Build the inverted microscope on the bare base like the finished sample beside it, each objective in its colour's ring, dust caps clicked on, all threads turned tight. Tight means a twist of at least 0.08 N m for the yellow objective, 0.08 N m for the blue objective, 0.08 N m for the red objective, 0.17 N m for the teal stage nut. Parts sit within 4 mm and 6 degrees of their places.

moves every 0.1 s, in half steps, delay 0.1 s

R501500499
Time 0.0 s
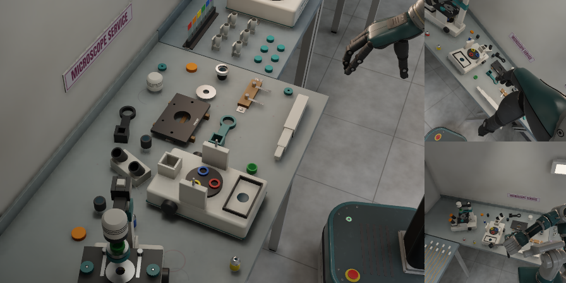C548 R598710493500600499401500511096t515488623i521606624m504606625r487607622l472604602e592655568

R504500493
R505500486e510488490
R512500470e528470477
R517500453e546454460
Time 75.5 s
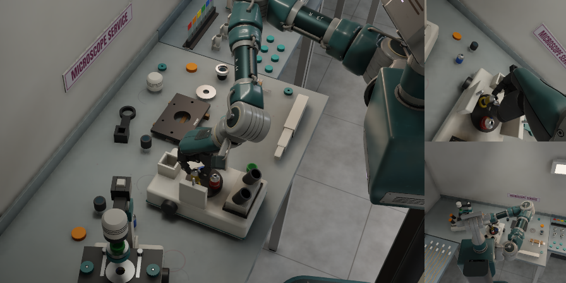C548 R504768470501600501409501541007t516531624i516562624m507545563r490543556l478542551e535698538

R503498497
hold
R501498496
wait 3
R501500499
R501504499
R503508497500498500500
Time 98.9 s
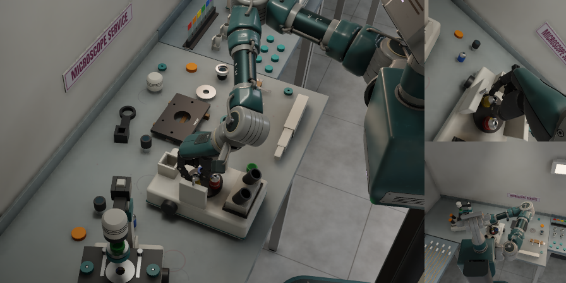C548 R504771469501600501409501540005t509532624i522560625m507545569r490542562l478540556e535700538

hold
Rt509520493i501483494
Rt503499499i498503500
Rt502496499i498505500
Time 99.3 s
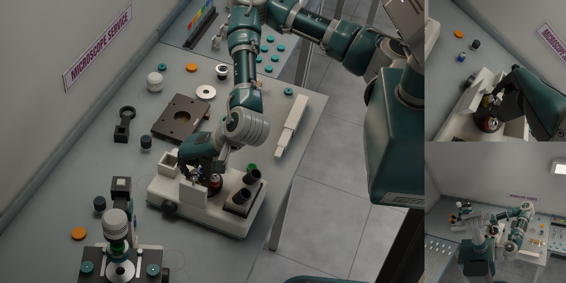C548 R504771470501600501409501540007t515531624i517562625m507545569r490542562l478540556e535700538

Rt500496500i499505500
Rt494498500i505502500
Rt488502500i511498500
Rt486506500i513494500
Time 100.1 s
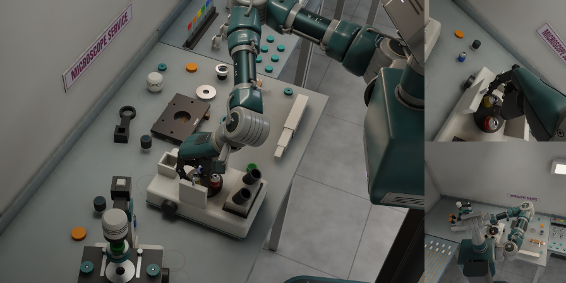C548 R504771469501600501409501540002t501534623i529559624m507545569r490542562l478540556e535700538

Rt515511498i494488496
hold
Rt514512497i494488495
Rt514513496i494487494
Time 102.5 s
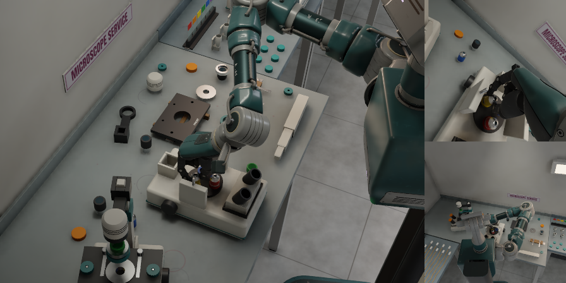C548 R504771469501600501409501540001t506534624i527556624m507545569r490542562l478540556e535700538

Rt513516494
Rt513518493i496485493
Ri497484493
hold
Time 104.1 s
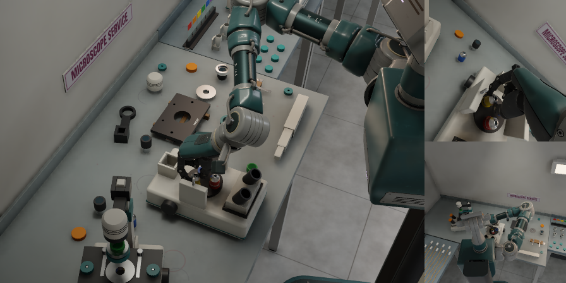C548 R504771469501600501409501540000t503536623i528556624m507545569r490542562l478540556e535700538

hold
Rt515512496i495488494
Rt514514495i494487494
Rt514515494
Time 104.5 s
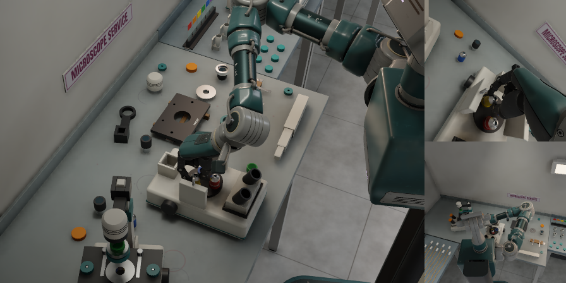C548 R504771469501600501409501540002t506534624i526558625m507545569r490542562l478540556e535700538

Ri495485493
Rt513518493
hold
Ri500483494
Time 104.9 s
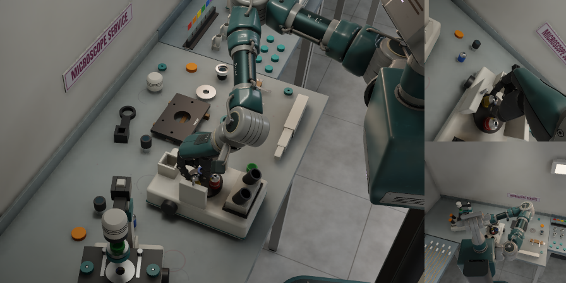C548 R504771469501600501409501540007t513531624i518561625m507545569r490542562l478540556e535700538

Rt502499499i498502500
Rt501496499i499505500
Rt499496500
Rt495498500i504503500
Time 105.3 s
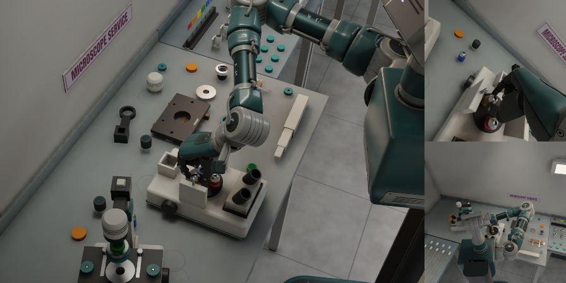C548 R504771469501600501409501540011t517529623i515564625m507545569r490542562l478540556e535700538

Rt489501500i510499500
Rt486505500i513495500
Rt488507500i511493500
Rt497509500i503492499
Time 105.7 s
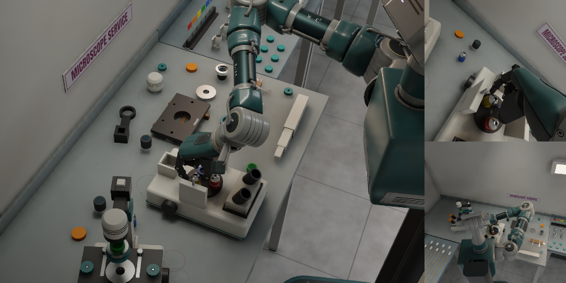C548 R504771469501600501409501540011t506529624i525564625m507545569r490542562l478540556e534700538

Rt507513498i496487496
Rt513516497i492484494
Rt515511498i494488496
Ri494489496
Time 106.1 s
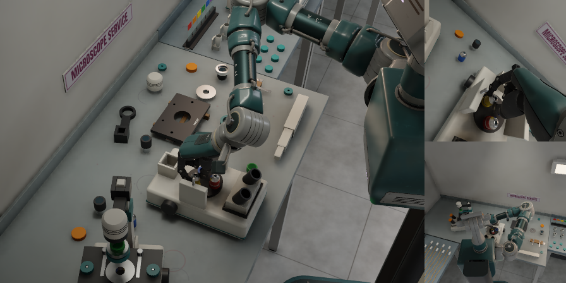C548 R504772469501600501409501540000t504536624i528555624m507545569r490542562l478540556e535700538

Rt514512497i494489495
Rt514513496i494488494
Rt514515494i494487493
Rt513517493
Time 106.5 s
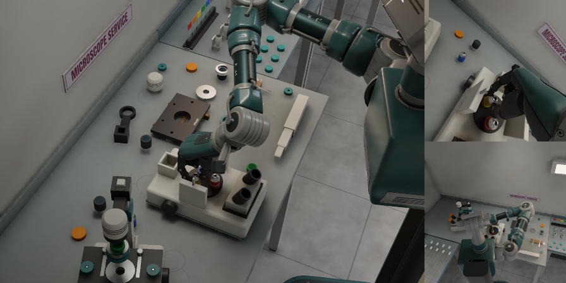C548 R504771469501600501409501540003t507533624i525557625m507545569r490542562l478540556e535700538

Rt512518493i495485493
Rt511519493
Ri499484494
Rt503500499i499501500
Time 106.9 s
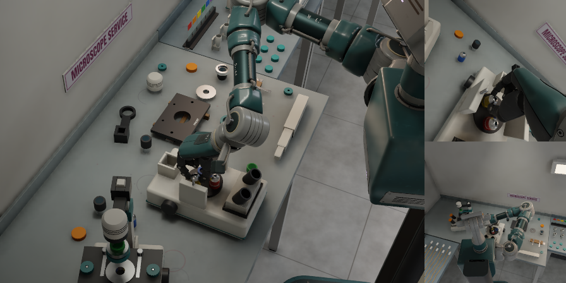C548 R504771469501600501409501540007t514531624i517561624m507545569r490542562l478540556e535700538

Rt501497499i499504500
Rt501496499i499505500
Rt498497500i501503500
Rt492499500i507501500
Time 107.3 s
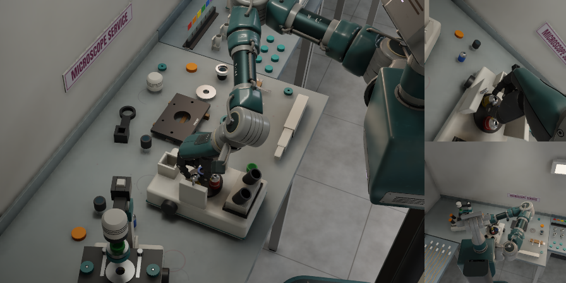C548 R504771469501600501408501540012t517528623i515565625m507545569r490542562l478540556e534700538

Rt486504500i512497500
Rt486507500i512494500
Rt493508500i507492499
Rt503511499i498489498
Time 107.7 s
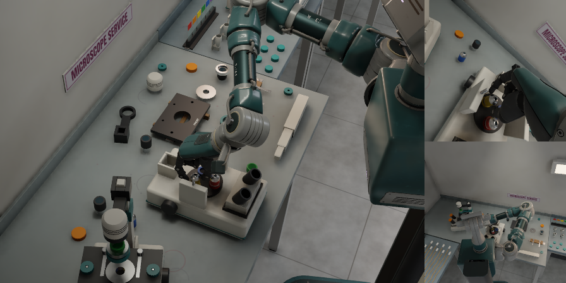C548 R504771469501600501409501540009t503530623i527563625m507545569r490542562l478540556e534700538

Rt511515497i493485495
Rt513516496i493485494
Rt514510498i495489496
hold
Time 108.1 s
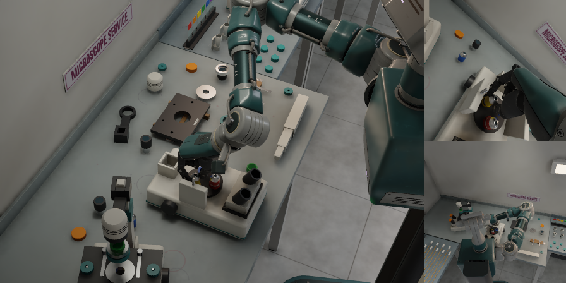C548 R504772469501600501409501540000t504537623i527555624m507545569r490542562l478540556e535700538

Rt514511497i494488495
Rt514513495i494487493
Rt514515494i494486493
Ri495486493
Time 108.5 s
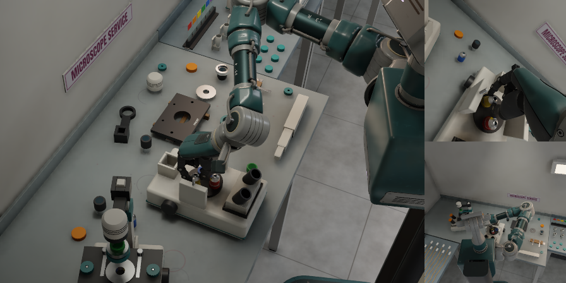C548 R504771469501600501409501540003t507533624i524558625m507545569r490542562l478540556e535700538

Rt512518493
Ri498484494
hold
Rt503498500i498503500
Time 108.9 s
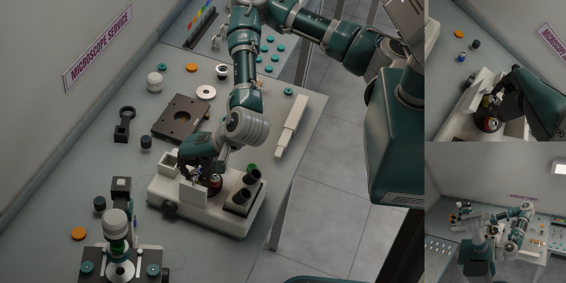C548 R504771469501600501409501540007t514531624i517561625m507545569r490542562l478540556e535700538

Rt502495500i499505500
Rt500496500
Rt495498500i505502500
Rt488502500i511498500
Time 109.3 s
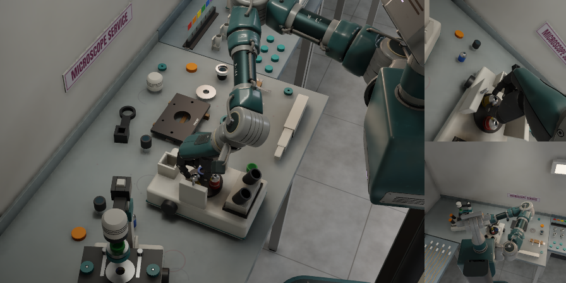C548 R504771469501600501408501540013t517527624i515566625m507545569r490542562l478540556e534700538

Rt485506500i513495500
Rt489508500i509493500
Rt499510499i502491498
Rt509514498i495486496
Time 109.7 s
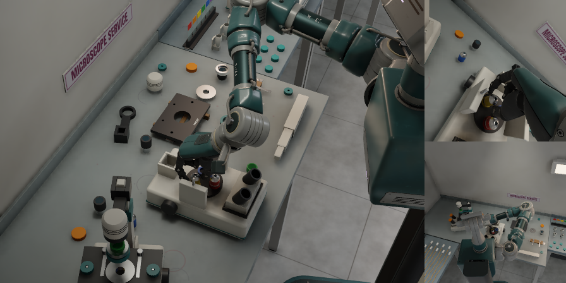C548 R504771469501600501409501540006t501532624i529562625m507545569r490542562l478540556e534700538

Rt513516496i492484494
Rt515511498i494489496
hold
Rt515512497i495489495
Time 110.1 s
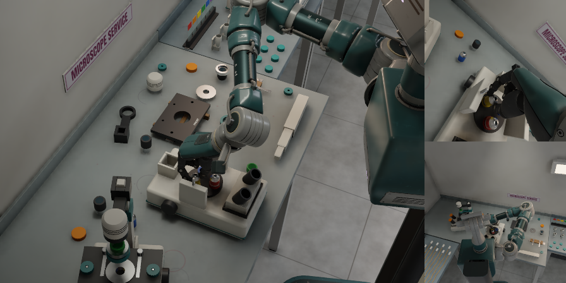C548 R504771469501600501409501540000t504536624i526556624m507545569r490542562l478540556e535700538

Rt514513495i494488494
Rt514515494
Rt513516493i495486493
R503500497t512518493i496485493
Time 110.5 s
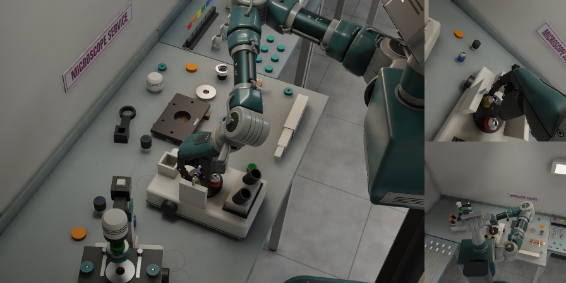C548 R504771469501600501409501540005t508532624i523559625m507545569r490542562l478540556e535700538

Rt511519493i497484494
hold
Rt503500499i498502500
Rt503496500i499504500
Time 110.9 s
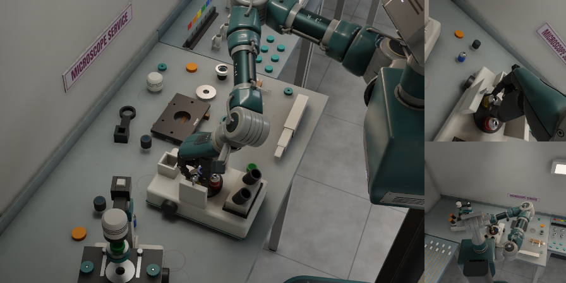C548 R504771469501600501408501540007t514531624i516562625m507545569r490542562l478540556e535700538

Rt503496500i499505500
Rt498497500i503503500
Rt491500500i509500500
Rt486504500i513496500
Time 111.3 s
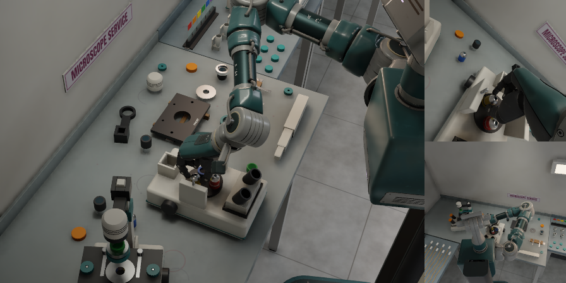C548 R504772469501600501408501540013t516527624i516566625m507545569r490542562l478540556e534700538

Rt487507500i512493500
Rt495509499i505492499
Rt505512498i497488497
Rt512516497i492484495
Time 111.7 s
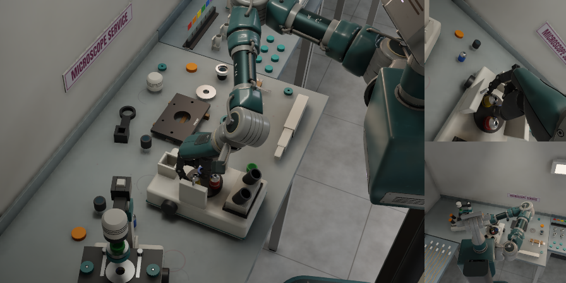C548 R504772469501600501409501540004t501533624i530560625m507545569r490542562l478540556e534700538

Rt515511499i493488496
Rt514510498
Rt514511497i494489495
Rt514512496i494488494
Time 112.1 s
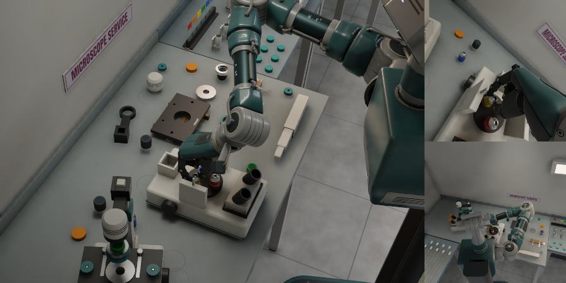C548 R504771469501600501408501540000t504536624i526556625m507545569r490542562l478540556e535700538

Rt515514495
Rt515515494i495487493
Rt516516494
Rt516517494i497486494
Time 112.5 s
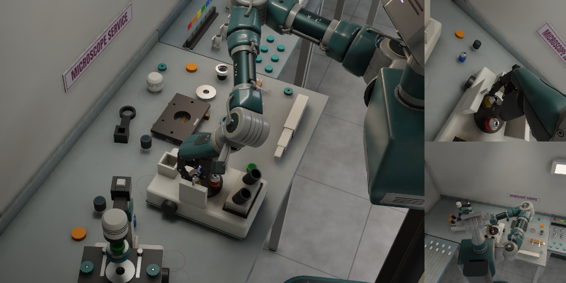C548 R504772469501600501408501540003t505533623i522558624m507545569r490542562l478540556e534700538

Ri498485494
Rt512517495
Rt511510497i498491497
Rt512500500i498502500
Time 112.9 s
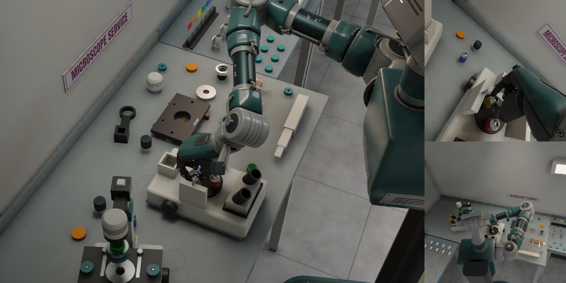C548 R503772469501600501408501540005t504532622i518559624m507545569r490542562l478540556e534700538

Rt513494501i497508501
hold
Rt502497500i499503500
hold
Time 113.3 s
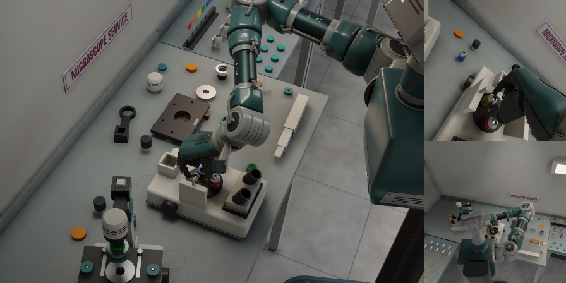C548 R504771470501600501409501540014t517527623i515567625m507545569r490542562l478540556e535700538

Rt499500500i501500500
Rt500500501i500500501
Rt499500501m500499503r500500502l500500501
Rm500499504r500498504l500500502
Ri500500499
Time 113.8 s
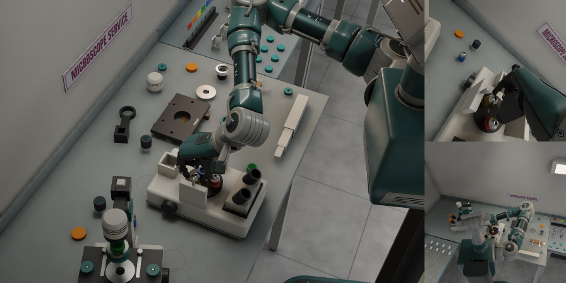C548 R504772469501600501409501540015t516526624i515567626m507544570r490542562l478540557e535700538

R501494499t499497500i500504499m499500502
R501482499t499500500i500501500m499500502r500500501l501499501
R500462497t500496500i500504500l501499501
R498442496500498500500
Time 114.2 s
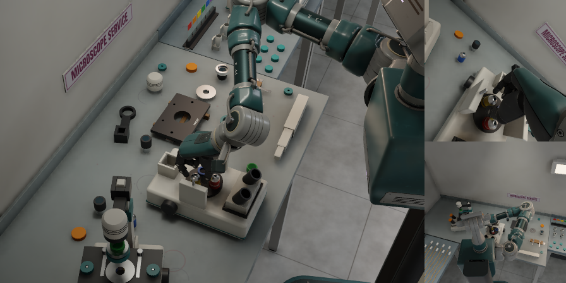C548 R504770469501600501409501540017t515525624i515569625m506543574r490540566l478540559e535699538

R483426486500492500500i500502500
R462418473500486500500e506454497
R437430459499482501500e497462480
R418458450499482501500e485482466
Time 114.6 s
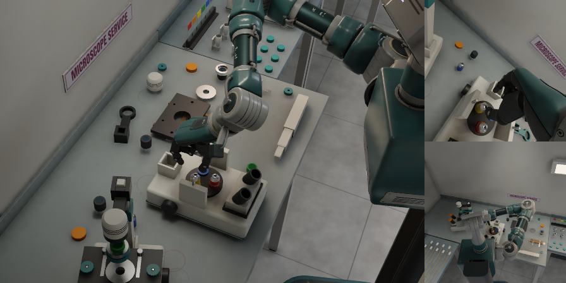C548 R500756467501600501407501536021t515522624i515572625m506543575r490540566l479539559e536692538

R409498447499482501500e476508458
R408534449499484501500e470528453
R417564457499486501500
R428584465499488501500
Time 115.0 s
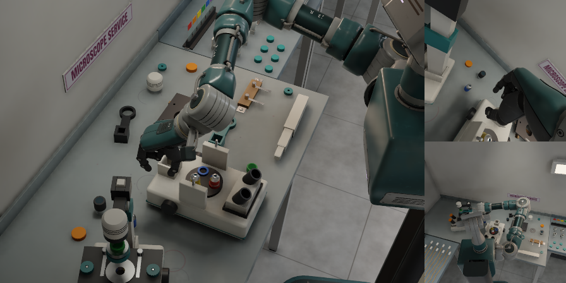C548 R482754457501600500403501524021t515522624i515572625m506543575r490540566l479539559e532692530

R447590478499490501500
R464586485499494501500e487550476
R481568491499496501500
R493548493
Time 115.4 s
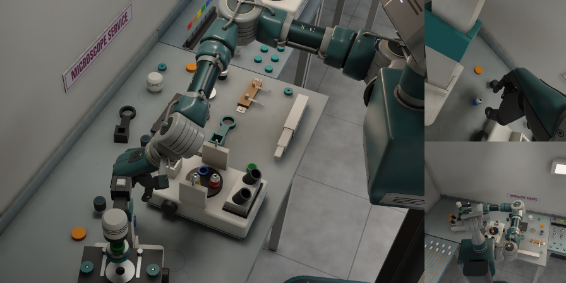C548 R470770453501600500401501517021t515522624i515572625m506543575r490540566l479539559e527702523

R498526496
hold
hold
hold
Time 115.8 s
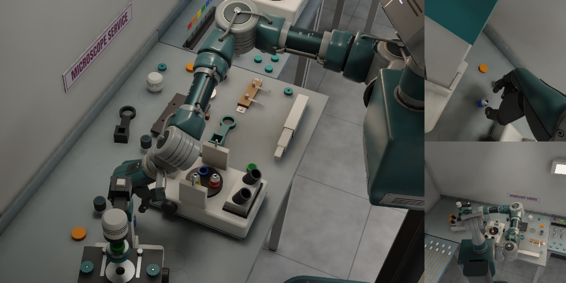C548 R469777452501600500401501516021t515522624i515572625m506543575r490540566l479539559e527706522

R500510500
R500522500500498503500
R500538500
R501544499t500503500i500498500
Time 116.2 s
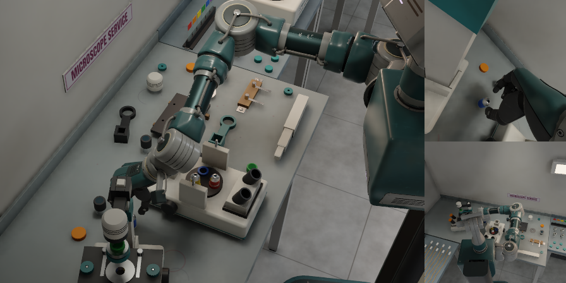C548 R468780452499600500401500515021t515522624i515572625m506543575r490540566l479539559e527707522

R501538499t500505500i500496500
R503526497t500502500i500498500e498514493
R501512499t500505499i500495499m500500499r500500499e500504497
Rt500501500i500498500m501500500r499500500e498498496
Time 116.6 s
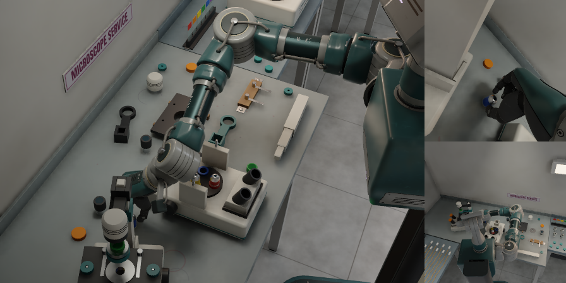C548 R468787452499600500401499515016t515525624i516569625m506543574r490540566l479539559e526712521

Rt500503499i500496499r500500499
Rt501508498i501492498m500500497r500500497l500500498
Rt500503501i500497501m499500500r500500501l500500501
Rt499497501i499503501r500500501l500500501
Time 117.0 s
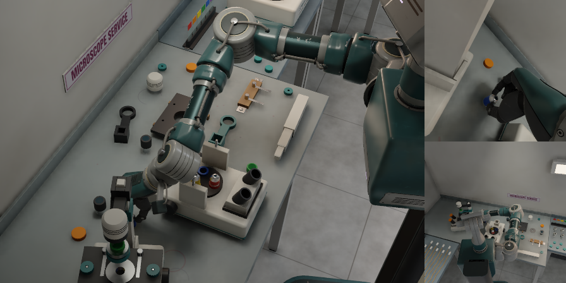C548 R468787452499600500401499515009t516530623i516564624m506543572r490540564l479539558e526711521

Rt500503499i500497499m500500501l501500500
Rt501514496i502486496m500500497r500500497l501500497
Rt501518495i502483495
Rm500500497r500500497l500500497
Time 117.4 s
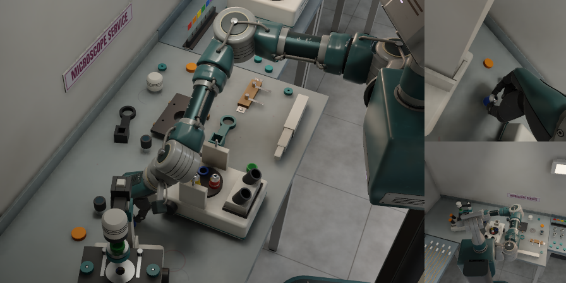C548 R468787452499600500401499515007t515531623i516563625m506543572r490540564l479539557e526711521

R503500497m500500497r500500497l500500498
Rm500500497l501501498
Rm500500497r500500497l501501498
Rm500500497l500501498
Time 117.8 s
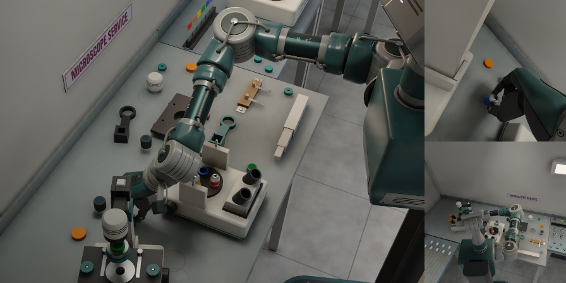C548 R468787452499600500401499515007t515531624i515563625m506543568r490540561l479540555e526711521

R501498499m500500497r500501497l500500498
R501490499
R503476500m500501498l500501498
R507452501
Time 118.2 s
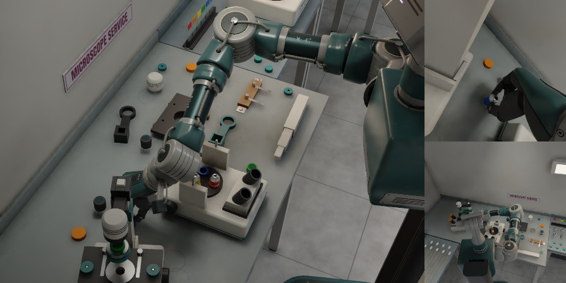C548 R468786452499600500401499515007t515531624i515563625m506543565r490541558l479540552e526711521

R514432505m500501498r500501499
R527414515500496500500e514452535
R540406524500494500500e523440549
R555406532501492501500r499501499
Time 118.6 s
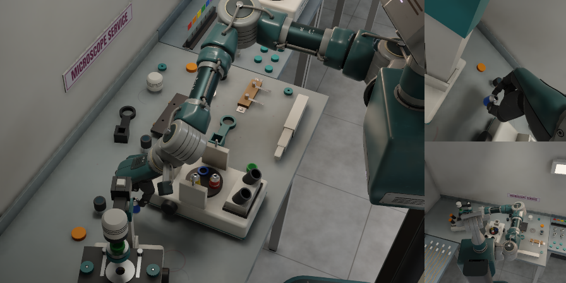C548 R472772455499600499401499514007t515532624i515563625m506545563r490541557l478542551e528705525

R566414538501490501500
R575422543500490500500
R582436547501488499500e552462571
R586458551501486499500e559474575
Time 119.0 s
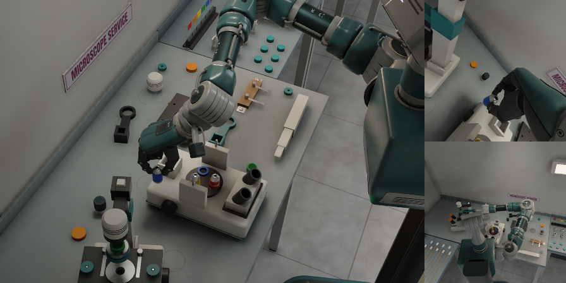C548 R485755463498600499400498508007t515532624i515563625m506545563r490542556l478542551e535694538

R588482555501486501500e563492576
R584514557500484500500e566514579
R575540554500484500500e564528572
R556558542501486499500e551538557
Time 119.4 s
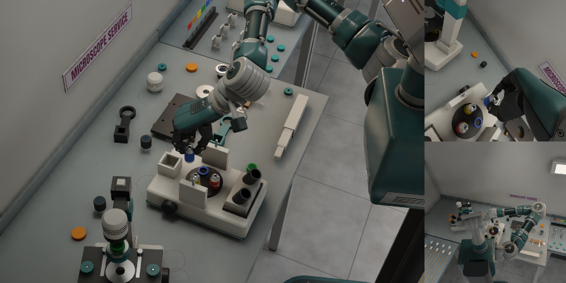C548 R502754474497600499400497497007t515532624i515563625m506545563r490542556l478542551e548691553

R538562527501488499500e534540534
R519550512e518530519
R510534504e509520511
R504518498e502508504
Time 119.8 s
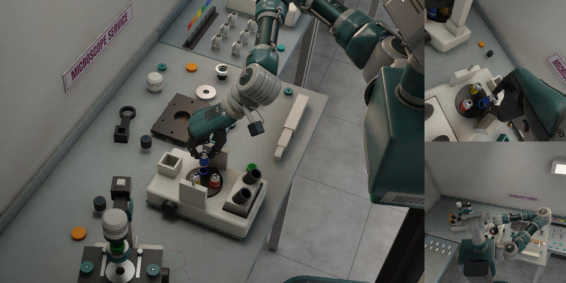C548 R509765480498600500401498490007t515532624i515563625m506545563r490542556l478542551e555699561

Re502504504
hold
hold
hold
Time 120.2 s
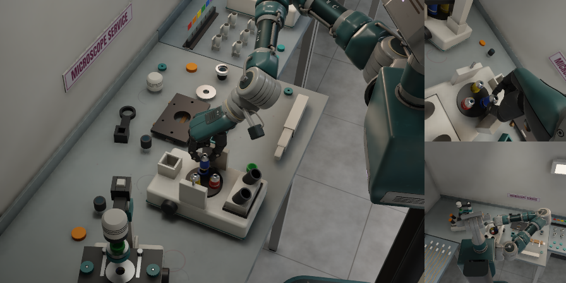C548 R509766480498600500401498490007t515532624i515563625m506545563r490542556l478542551e555700561

R500502500500500503500
R499506501
R500510500500498503500
R500510500
R501508499
